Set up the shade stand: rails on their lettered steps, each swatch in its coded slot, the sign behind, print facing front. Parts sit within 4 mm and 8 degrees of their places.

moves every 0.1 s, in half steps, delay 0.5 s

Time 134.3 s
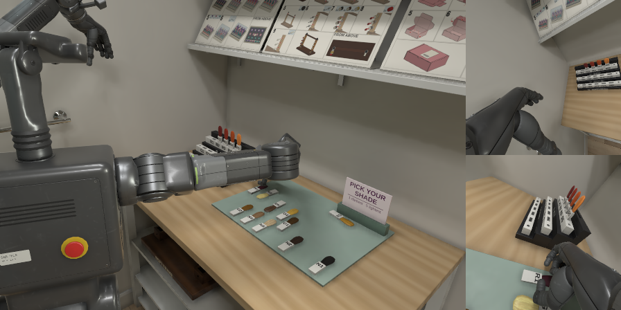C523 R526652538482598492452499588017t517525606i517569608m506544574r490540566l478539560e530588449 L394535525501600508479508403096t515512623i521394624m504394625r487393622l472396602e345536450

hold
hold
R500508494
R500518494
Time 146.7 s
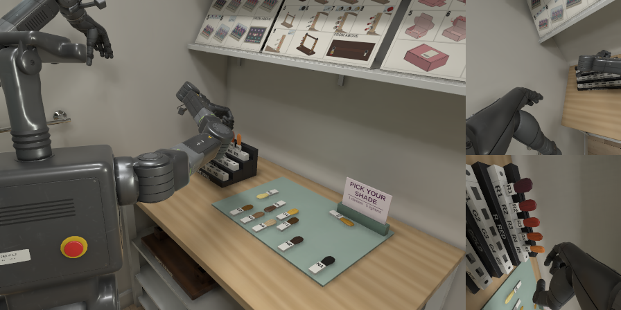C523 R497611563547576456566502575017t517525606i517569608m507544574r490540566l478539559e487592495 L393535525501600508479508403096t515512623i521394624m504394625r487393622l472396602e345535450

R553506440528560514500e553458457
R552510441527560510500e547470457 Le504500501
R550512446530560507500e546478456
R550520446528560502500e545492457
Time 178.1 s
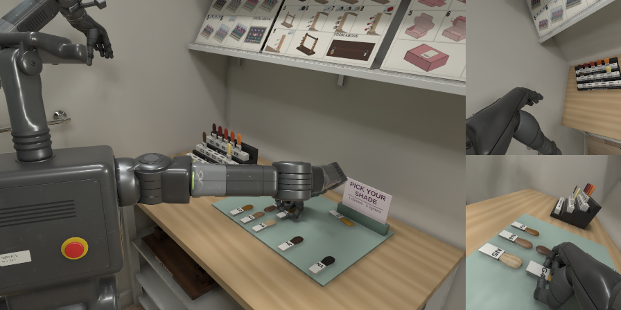C523 R548659493472594481438497579009t518529606i518564608m506543568r490540560l479540555e535591427 L394535525501600508479508403096t515512623i521394624m504394625r487393622l472396602e345536450

hold
hold
R492484509501500496500
R482470519504500493500
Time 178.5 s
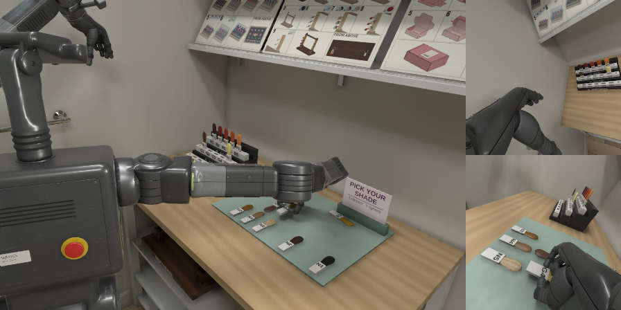C523 R548655493472594481439497579009t518529606i518564608m507543565r490541557l479541552e535590426 L393535525501600508479508403096t515512623i521394624m504394625r487393622l472396602e345536450

R464464540510500484500
R447468560517500477500
R432468582525500466500
R422468592531500457500
R419466594536498451500
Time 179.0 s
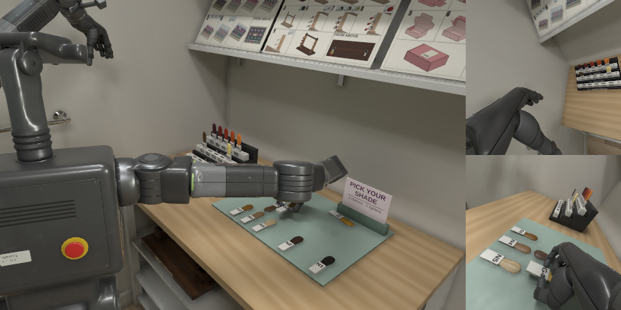C523 R548653494473595482438498579010t518529606i518564608m507544563r490542556l478542552e535590425 L394535525501600508479508403096t515512623i521394624m504394625r487393622l472396602e345536450

R418468596539498449500e500490511
R418470593539500449500e499490524
R421470590539500449500
R428474583537498450500
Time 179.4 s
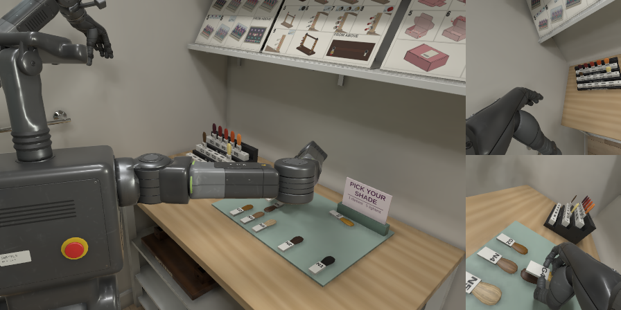C523 R538648507491599494438499578010t518529606i518564608m507544563r490542556l478542552e535588422 L393535525501600508479508403096t515512623i521394624m504394625r487393622l472396602e345536450

R430476580538498453500
R430480577536498454500
R430480580536498454500
R429478587536500451500
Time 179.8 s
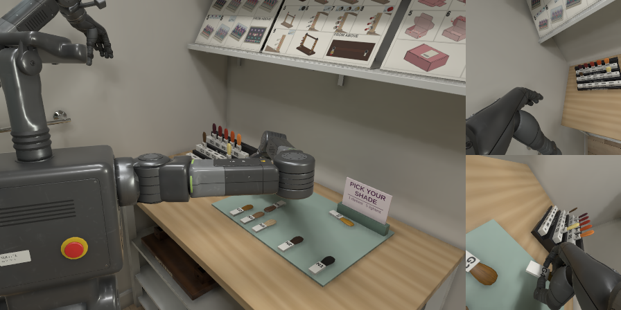C523 R523642527525595519438501578010t518529606i518564608m507544563r490542556l478542552e535585423 L393535525501600508479508403096t515512623i521394624m504394625r487393622l472396602e345536450

R425476594537500450500
R424474596538500453500
R429476593532500459500
R447484583526500464500
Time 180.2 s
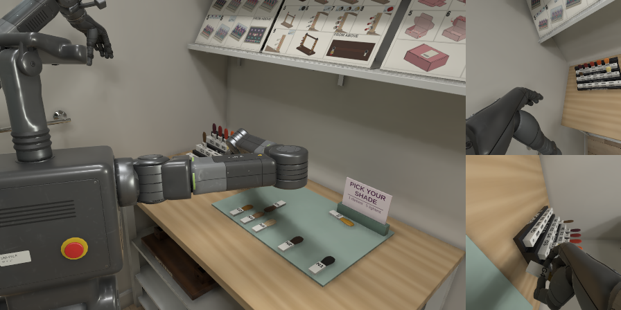C523 R510637543552575541437502577010t518529606i518564608m507544563r490542556l478542552e534585434 L393535525501600508479508403096t515512623i521394624m504394625r487393622l472396602e346536450

R470496571521500473500e454518570
R492506551514500483500e468510544
R509508531507500490500e485510519
R514510511e496510504
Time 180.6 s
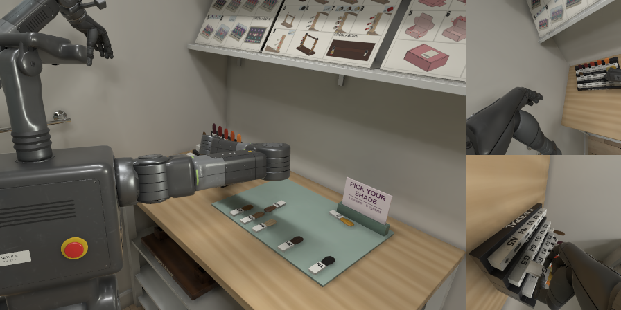C523 R496631563570543556437502578010t518529606i518564608m507544563r490542556l478542552e527591455 L393536525501600508479508403096t515512623i521394624m504394625r487393622l472396602e346536450

R509504503
hold
hold
hold
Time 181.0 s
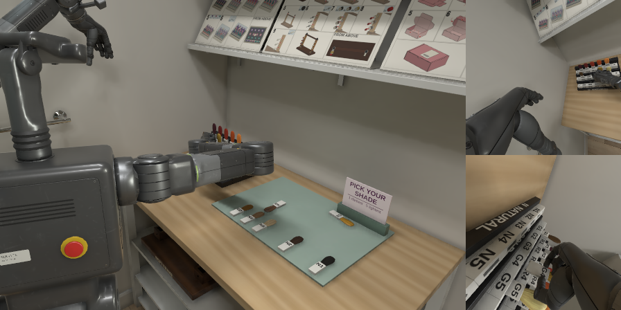C523 R491630576576525560437502578010t518529606i518564608m507544563r490542556l478542552e518595470 L393535525501600508479508403096t515512623i521394624m504394625r487393622l472396602e345535450

hold
hold
R501496496
hold
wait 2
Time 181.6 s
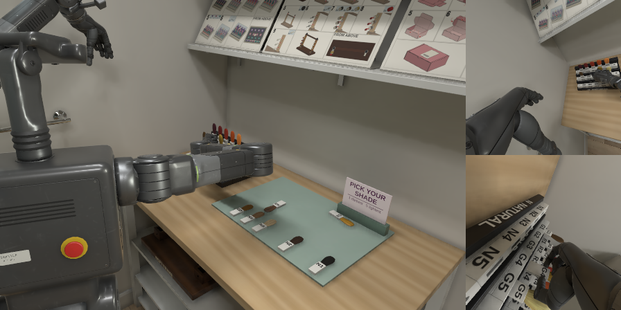C523 R492631577576523561437503578010t518529606i518564608m507544563r490542556l478542552e518596471 L393535525501600508479508403096t515512623i521394624m504394625r487393622l472396602e345536450

hold
R497496497503500503500
R497496497504502504500
R499500496
R500502497
R500504497501502499500
R499504499500504500500
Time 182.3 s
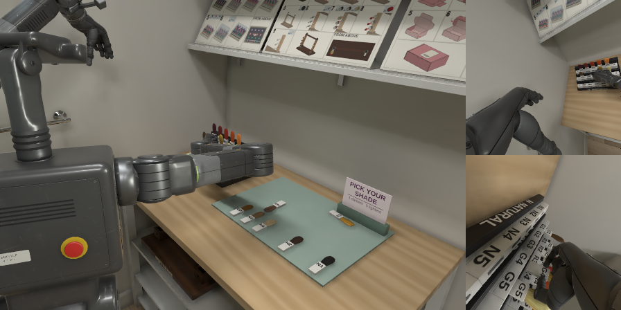C523 R493631577576524561437503578010t518529606i518564608m507544563r490542556l478542552e518596470 L393535525501600508479508403096t515512623i521394624m504394625r487393622l472396602e345536450

R499506499499506501500
R500506500499506504500t499506497i502492496m500501500r500501499l500500499
R500506500497508506500
R500506500497508506500
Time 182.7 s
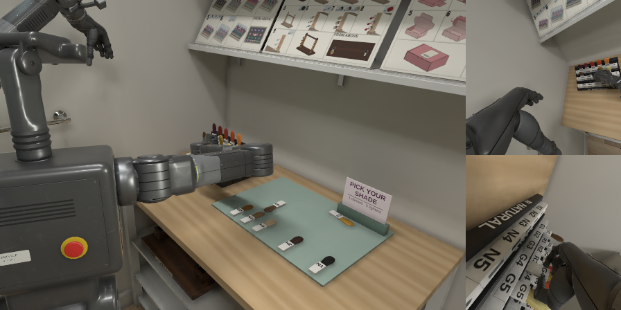C523 R493632577576524560438500578010t518529606i518564608m507544563r490542556l478542552e518597470 L393535525501600508479508403096t515512623i521394624m504394625r487393622l472396602e345536450

R499508499497508506500
R501510499496508504500
R501508499496506504500
R500506500497502503500t500505498i500493498
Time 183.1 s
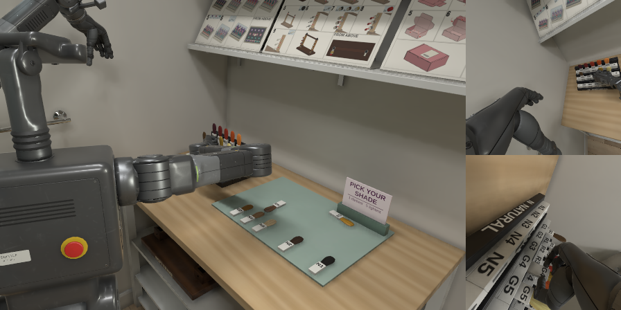C523 R493634577578525558440500580010t518529606i518564608m507545563r490542556l478542551e517598471 L393535525501600508479508403096t515512623i521394624m504394625r487393622l472396602e345536450

R497504497t500502499i500497499
R497500497499500501500t500499500i500501500
R496498496
Rt500498500i500502500
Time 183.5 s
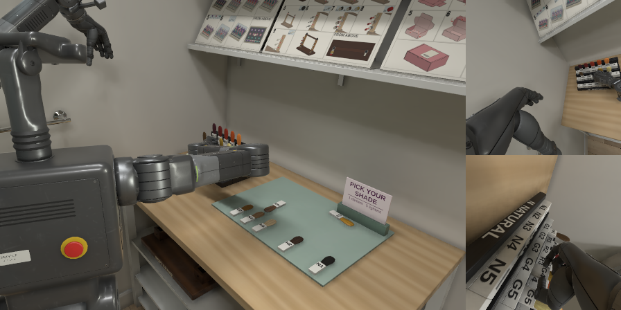C523 R493636577580529553445500583010t517529607i518564608m506545563r490543556l478542551e515598473 L393535525501600508479508403096t515512623i521394624m504394625r487393622l472396602e345536450

Rt500496500i500504500m500499502r500499502l500499501
R499496496i499504500m500499505
R494496494m500500506r500500505l500499504
R493496493m500500506r500499504l501499503
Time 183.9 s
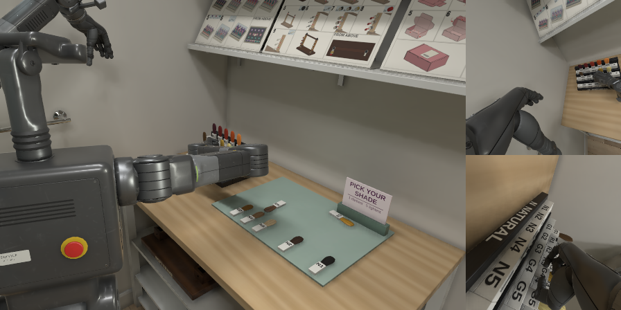C523 R493638577580532551446501584011t517529607i518564608m506545563r490543556l478542551e515599474 L393535525501600508479508403096t515512623i521394624m504394625r487393622l472396602e345536450

R493496493m500500506r500499507l501499506
Rm500499505l501500503
Rr500499503l500500503
Rr500500502l500500502
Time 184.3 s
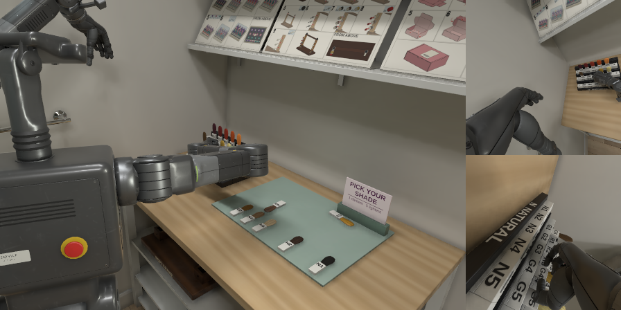C523 R493638577580532551446501584016t517525607i518568608m506544565r490542557l478541551e515599474 L393535525501600508479508403096t515512623i521394624m504394625r487393622l472396602e345536450

hold
R494494492t501505500i501495500r500500501
R484490479500502500500
R480488461499510504500i500495500
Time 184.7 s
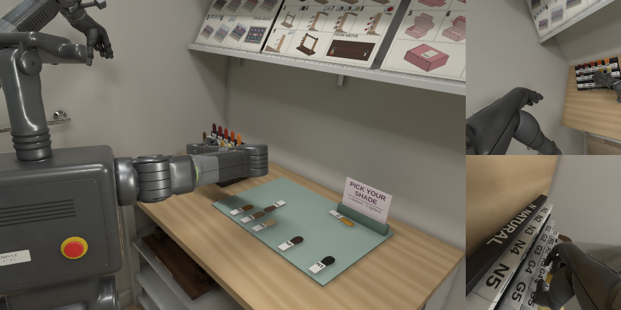C523 R492638576580532551446501584017t517525607i517569608m506544573r490541564l478539557e515599474 L393535525501600508479508403096t515512623i521394624m504394625r487393622l472396602e345536450

R493490435495526511500t500502500i500496500
R516494418492542517500
R538498415492552523500t500502500
R553500417492558526500t500499499i500499499
R561498426495562528500t500502498i501496498m500500499r500500498l501500499e511484489
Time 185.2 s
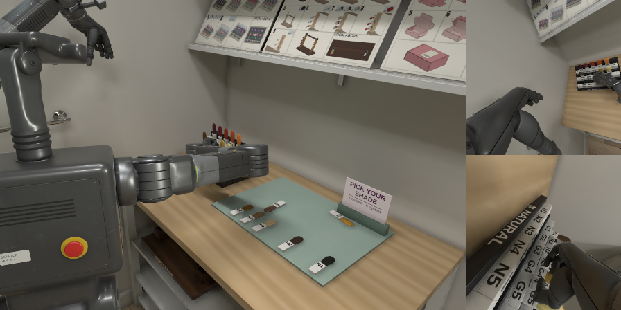C523 R491637575580532551446501584011t517528607i518565608m506544574r490540566l478539559e515599473 L393536525501600508479508403096t515512623i521394624m504394625r487393622l472396602e345536450

R563498435495562528500t500501500i500499500m499500500r500499500l501500501
R567496442500562528500t500502500i500498500r500500499l501500500
R569498447503562528500i499502501m500500501r500500501l500500501
R569498450506560528500
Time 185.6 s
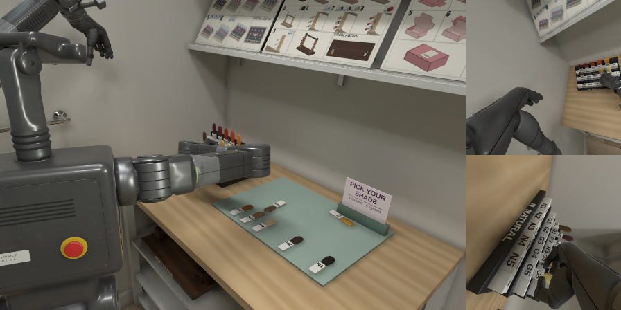C523 R493637560585543529468500595007t517531607i518562608m507543574r490540566l478539559e517598472 L393535525501600508479508403096t515512623i521394624m504394625r487393622l472396602e345536450

R566498450507560527500
R567496451510562527500i500501500
R566496452513560524500t500500501
R569498452517560522500
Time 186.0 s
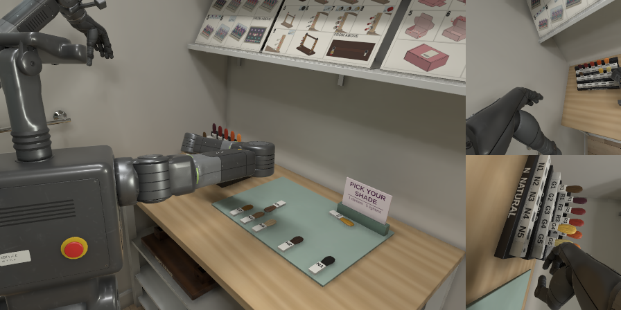C523 R506638546580560493508500600005t517532606i518560607m506543574r490540566l479539559e519595469 L393536525501600508479508403096t515512623i521394624m504394625r487393622l472396602e346536450

R567498451519560521500
R566498452520560520500
R566498452523560517500
R564498454526558514500
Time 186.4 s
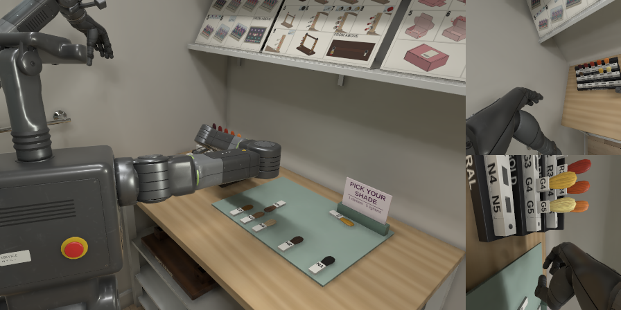C523 R519639535558574467548501588005t517533606i518561608m506543574r490540566l479539560e523594464 L393535525501600508479508403096t515512623i521394624m504394625r487393622l472396602e345536450

R566498450526558511500
R566500450527558510500
R567500448527560507500
R566502450527560504500
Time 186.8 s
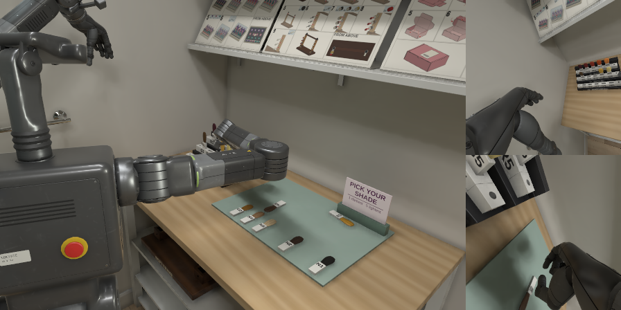C523 R532639526530586459580502561005t517533607i518562608m506543574r490540566l479539560e527591457 L393535525501600508479508403096t515512623i521394624m504394625r487393622l472396602e345536450

R567502448528560500500
R569504450528560497500
R571504450530560495500
R571506452527558493500
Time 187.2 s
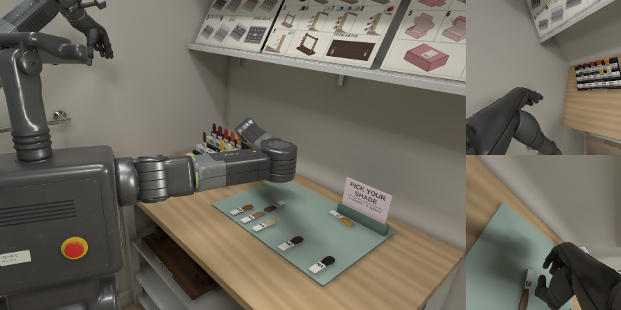C523 R544640517506594467597502525005t517533607i518562608m506543574r490540566l479539560e530588448 L393535525501600508479508403096t515512623i521394624m504394625r487393622l472396602e345536450

R576508451527560490500e505498474
R579512456524560487500
R582516462524558484500
R586522466520556483500
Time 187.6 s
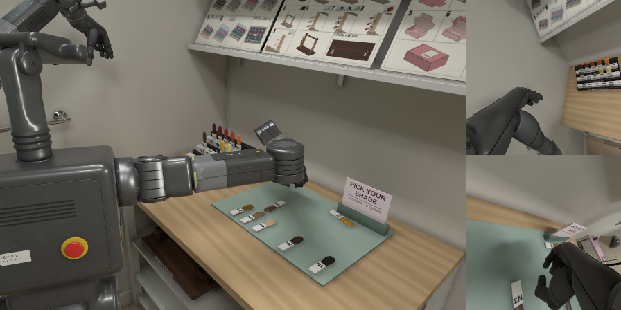C523 R557642508495599486599502483005t517533607i518562608m506543574r490540566l479539560e533584439 L393535525501600508479508403096t515512623i521394624m504394625r487393622l472396602e345536450

R584524473518552481500
R572528481514544483500
R554528485510532487500
R528528491506518491500
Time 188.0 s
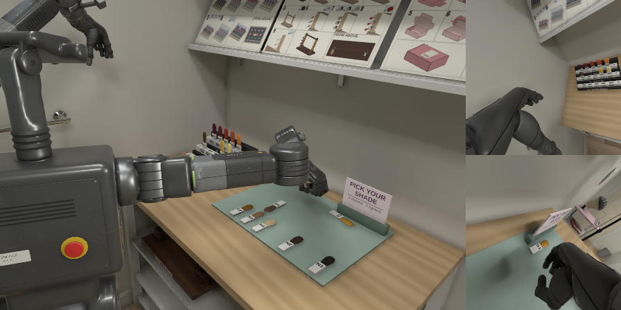C523 R573644500500600506584504446005t517533607i518562608m506543574r490540566l479539560e534583434 L393535525501600508479508403096t515512623i521394624m504394625r487393622l472396602e345535450

R510522496501508496500
R500512497
hold
hold
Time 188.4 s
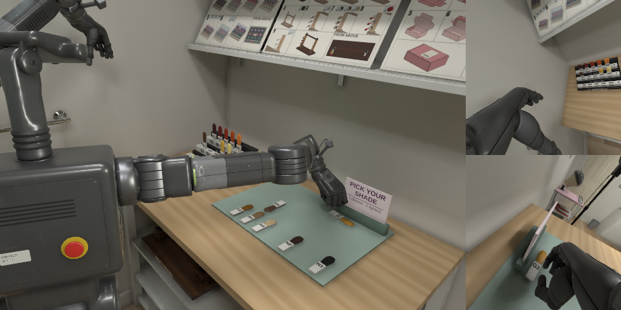C523 R590649495515597516560504420005t517533607i518562608m506543574r490540566l479539560e533584438 L394535525501600508479508403096t515512623i521394624m504394625r487393622l472396602e345536450

hold
hold
hold
R496498501
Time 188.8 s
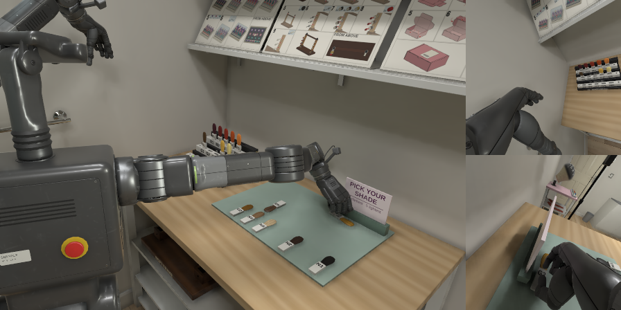C523 R595654494520596517553504415005t517533607i518562608m506543574r490540566l479539560e532586441 L393535525501600508479508403096t515512623i521394624m504394625r487393622l472396602e345535450

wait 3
R499498499500502500500
R497500497500504500500
R497504497500504500500
R497506497
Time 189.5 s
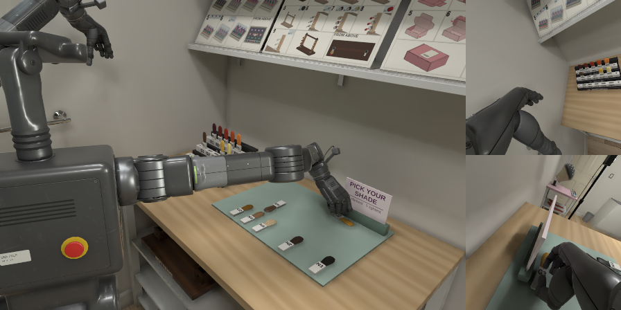C523 R594655494520596517553504415005t517533607i518562608m506543574r490540566l479539560e532586442 L393535525501600508479508403096t515512623i521394624m504394625r487393622l472396602e345535450

R499508499
R499510499
R499510499
R499508499
R499506499
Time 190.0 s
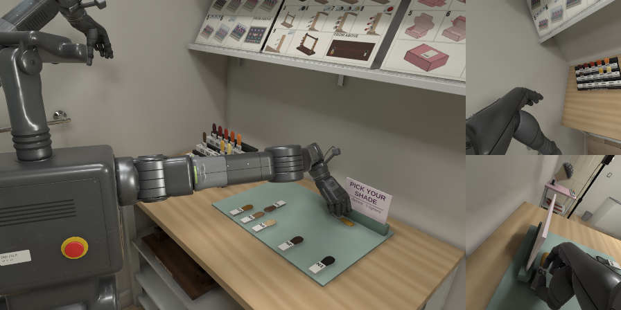C523 R594655494521597516551503414005t517533607i518562608m506543574r490540566l479539560e532586442 L393535525501600508479508403096t515512623i521394624m504394625r487393622l472396602e345535450

R499506499
R497504497
R497502497
R499496499
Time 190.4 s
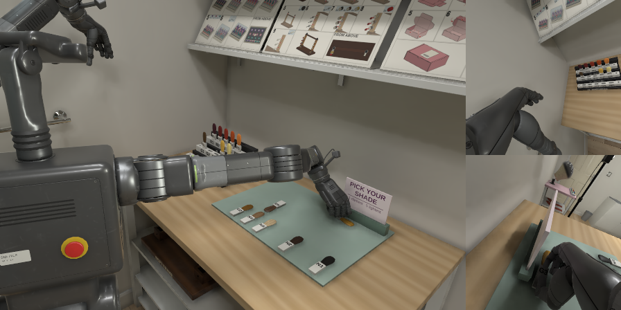C523 R594658494521597516551503414005t517533607i518562608m506543574r490540566l479539560e532587443 L393535525501600508479508403096t515512623i521394624m504394625r487393622l472396602e345535450

Rt500499500
hold
hold
hold
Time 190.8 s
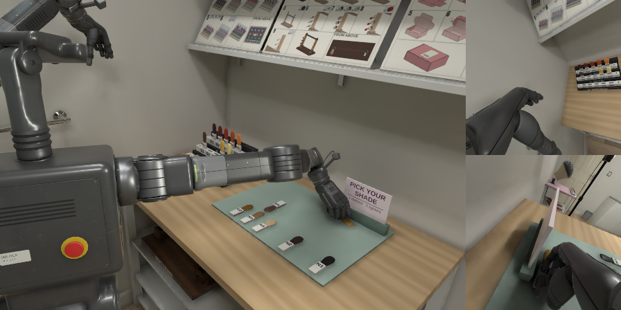C523 R595659494521596516551504414005t518533607i518562607m506543574r490540566l479539560e532587444 L393535525501600508479508403096t515512623i521394624m504394625r487393622l472396602e345535450

hold
R491498497
R482498493
R472500489
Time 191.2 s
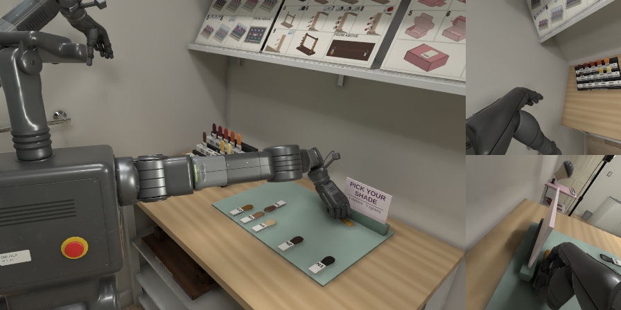C523 R595659494521597516551503414006t518532606i518562608m506543574r490540566l479539560e532587444 L394535525501600508479508403096t515512623i521394624m504394625r487393622l472396602e345536450

R470500488
R470500488
R469500489
R469500489
R469500489
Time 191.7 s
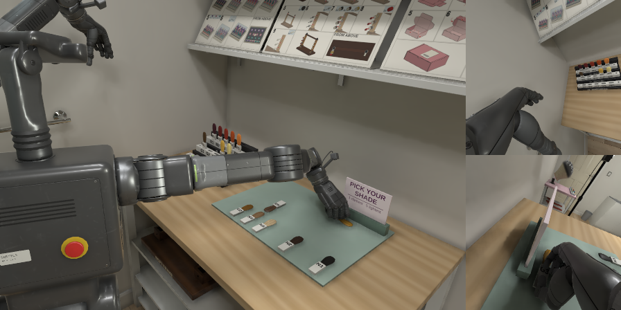C523 R593659493521596516551503414006t518532606i518562607m506543574r490540566l479539560e532587443 L393535525501600508479508403096t515512623i521394624m504394625r487393622l472396602e345535450

R473500490t499501500i499500501
hold
Ri499500502
hold
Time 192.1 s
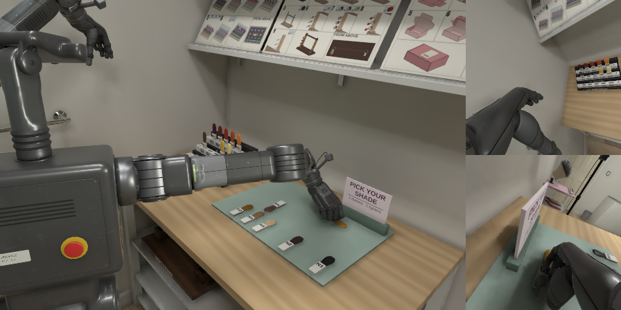C523 R587659491521596516551503414005t518532606i518562607m506543574r490540566l479539560e533585438 L393535525501600508479508403096t515512623i521394624m504394625r487393622l472396602e345535450

hold
R499500501i499502501
R499496501
R500488500
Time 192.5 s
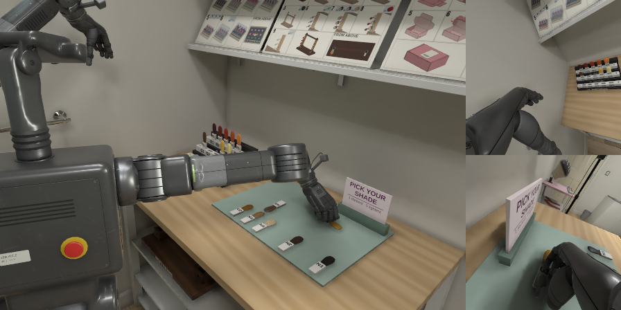C523 R583659489521596516551503414004t517533606i518561608m506543574r490540566l479539560e534583435 L393535525501600508479508403096t515512623i521394624m504394625r487393622l472396602e345535450

R500478500t501499500
R499474499
R499476499i500499499
R499484499
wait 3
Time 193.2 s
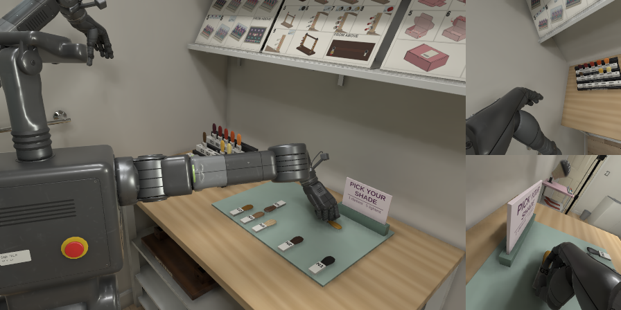C523 R583658490521597516551503414005t517533606i518562609m506543574r490540566l479539560e534583435 L394535525501600508479508403096t515512623i521394624m504394625r487393622l472396602e345536450

R499492499500492500500
R499486499500482500500
R499486496500470497500
R499488496501458496500t500497500i500503500
R500488494501446496500t499492502i499507500
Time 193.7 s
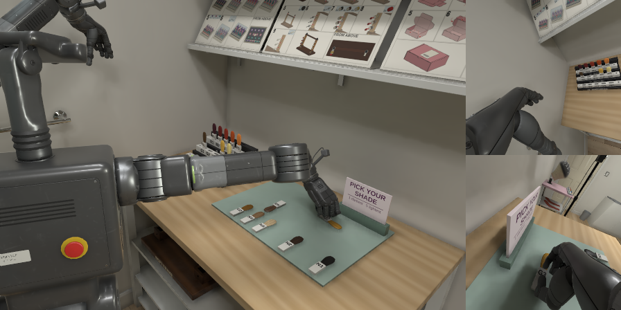C523 R583655490521597516551503414005t518532606i518562608m506543574r490540566l479539560e534582434 L393535525501600508479508403096t515512623i521394624m504394625r487393622l472396602e345535450

R501488493501438496500
R501488493501436496500t499496500e496478435
R500490494501436496500
R500490494504436496500
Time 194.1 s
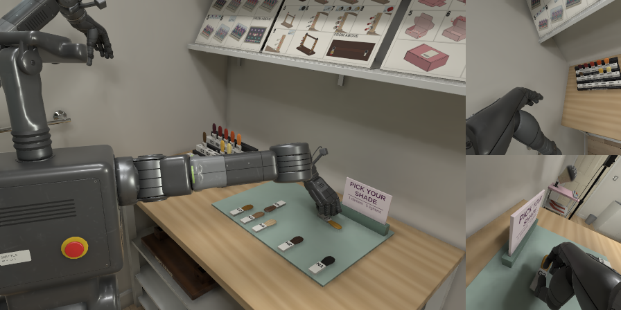C523 R583653490519596518560503420005t518532606i518562608m506543574r490540566l479539560e534580431 L393535525501600508479508403096t515512623i521394624m504394625r487393622l472396602e345535450

R500492494504436496500
R501496496504436496500
R503502497504436499500
R501506499504438499500
